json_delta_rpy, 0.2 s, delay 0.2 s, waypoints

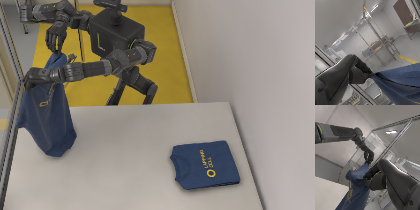R 441 19 1410, 55 27 -79, 71 34 61, 1, tips 13 38 125, 21 52 126, 4 55 126, -11 44 120, -28 49 109. L 664 85 1413, 28 -45 -85, -45 72 -53, 0, tips 13 -46 123, 22 -49 125, 5 -49 125, -13 -47 122, -28 -49 109. Base. Camera 1222 998 2465, -57 -31 -76, -56 83 8

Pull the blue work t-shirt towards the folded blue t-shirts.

{"right": {"position": {"x": 0.7, "y": 0.6, "z": 0.1}, "rotation": {"roll": -0.1, "pitch": -0.2, "yaw": 0.0}, "grip": 0.00, "thumb": {"thumb_x": 6.7, "thumb_y": 37.6, "thumb_z": -18.7}, "index": {"index_x": -2.5, "index_y": -22.2, "index_z": -10.0}, "middle": {"middle_x": 0.7, "middle_y": -9.6, "middle_z": -4.8}, "ring": {"ring_x": 0.2, "ring_y": -1.1, "ring_z": -0.6}, "little": {"little_x": 0.0, "little_y": 0.8, "little_z": 0.0}}, "left": {"position": {"x": -1.3, "y": 1.2, "z": -1.0}, "rotation": {"roll": -0.1, "pitch": -0.1, "yaw": 0.1}, "thumb": {"thumb_x": 6.7, "thumb_y": -28.8, "thumb_z": -17.1}, "index": {"index_x": -3.7, "index_y": 19.8, "index_z": -9.7}, "middle": {"middle_x": 0.3, "middle_y": 8.0, "middle_z": -4.2}, "ring": {"ring_x": 0.0, "ring_y": 0.1, "ring_z": 0.0}, "little": {"little_x": -0.1, "little_y": 0.1, "little_z": 0.0}}, "base": {"forward": -0.2, "left": 0.1, "turn_left": 0.0}}
